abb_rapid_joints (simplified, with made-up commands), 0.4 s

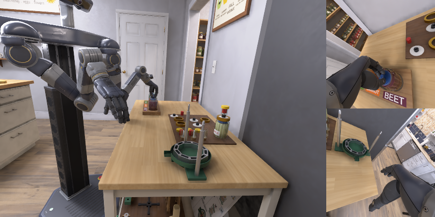R joints -62 47 50 112 -41 -98 -13, 475 -77 209, 0 0 -100, 100 0 0, 96, tips 15 -12 123, 21 106 124, 4 106 125, -13 107 122, -28 104 102. L joints 81 13 -2 125 3 -101 -2, 173 545 143, 0 0 -100, -27 -96 0, 7, tips 15 -36 125, 23 -59 125, 6 -57 125, -10 -43 56, -22 -42 51. Torso joints 593. Base. Camera 927 -436 406, -53 80 -28, 82 56 5
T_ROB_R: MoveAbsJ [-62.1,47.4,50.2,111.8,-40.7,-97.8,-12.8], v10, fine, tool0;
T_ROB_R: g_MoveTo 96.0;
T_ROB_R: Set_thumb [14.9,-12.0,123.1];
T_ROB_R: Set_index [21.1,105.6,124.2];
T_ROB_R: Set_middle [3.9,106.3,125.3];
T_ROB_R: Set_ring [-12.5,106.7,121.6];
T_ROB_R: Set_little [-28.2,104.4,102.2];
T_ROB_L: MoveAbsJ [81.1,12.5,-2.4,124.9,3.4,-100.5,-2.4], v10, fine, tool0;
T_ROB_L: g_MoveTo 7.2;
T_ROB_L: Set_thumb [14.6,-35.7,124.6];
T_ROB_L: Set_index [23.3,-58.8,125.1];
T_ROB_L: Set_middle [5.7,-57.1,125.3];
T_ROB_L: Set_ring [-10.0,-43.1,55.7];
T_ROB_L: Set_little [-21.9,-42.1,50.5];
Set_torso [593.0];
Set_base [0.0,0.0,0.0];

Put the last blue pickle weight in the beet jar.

T_ROB_L: MoveAbsJ [81.1,11.9,-2.4,124.8,3.3,-99.7,-2.5], v10, fine, tool0;
T_ROB_L: g_MoveTo 0.0;
T_ROB_L: Set_thumb [14.6,-39.7,123.6];
T_ROB_L: Set_index [22.8,-56.3,124.7];
T_ROB_L: Set_middle [5.7,-55.1,124.8];
T_ROB_L: Set_ring [-10.4,-42.6,55.8];
T_ROB_L: Set_little [-21.5,-42.1,50.4];
Set_base [-0.1,-0.1,0.0];
